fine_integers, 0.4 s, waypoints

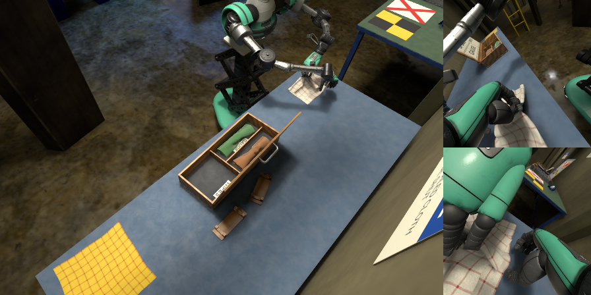R 572 46 870, -2 0 -100, 2 100 0, 45, tips 15 16 125, 21 76 126, 4 76 125, -12 78 121, -27 79 109. L 433 24 904, -4 1 -100, -3 100 1, 0, tips 12 -59 117, 20 -51 122, 3 -65 124, -12 -58 121, -27 -60 109. Base. Camera 1052 -1309 2069, -40 41 -82, 69 72 2
57216,4570,86952,-322,-31168,19,4481,1486,1630,12454,2116,7612,12550,366,7611,12519,-1218,7830,12127,-2719,7869,10915,43339,2428,90406,534,-31044,-194,0,1160,-5900,11724,2041,-5065,12195,286,-6527,12431,-1245,-5780,12117,-2737,-5996,10921,0,0,0

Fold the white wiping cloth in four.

56502,4540,85592,-1122,-31257,-1,3515,1538,2113,12406,2116,7217,12500,366,7373,12519,-1220,7538,12127,-2723,7682,10923,43327,2426,90407,532,-31045,-195,0,1970,-7733,10497,1982,-4031,11689,392,-5606,12113,-1247,-5817,12119,-2744,-5989,10922,-7,4,0
